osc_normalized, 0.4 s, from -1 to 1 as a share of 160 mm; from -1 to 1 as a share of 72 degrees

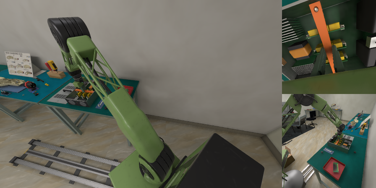R 926 126 69, 0 0 -100, -65 76 0, 19. Camera 5 142 693, 57 -47 -67, -63 -78 0

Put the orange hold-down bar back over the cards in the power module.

[-0.004, 0.005, 0.002, 0.000, 0.000, 0.000, 0.34]
